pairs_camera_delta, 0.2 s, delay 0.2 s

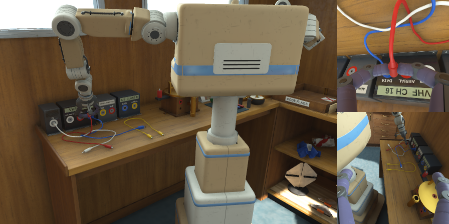R 310 -355 1286, -83 52 -19, -44 -42 79, 126, tips 0 -74 146, 0 74 147. L -382 22 1283, -14 61 78, -89 26 -36, 8, tips 0 13 129, 0 -11 130. Base. Camera 562, 2 -94 -35

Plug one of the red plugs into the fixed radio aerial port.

R: position x=+0 y=+0 z=+0 | L: position x=-25 y=+13 z=+20 rotation rx=+0.4 ry=-10.5 rz=-4.2 grip=-8 thumb thumb_x=+0 thumb_y=-9 thumb_z=-5 index index_x=+0 index_y=+16 index_z=-10
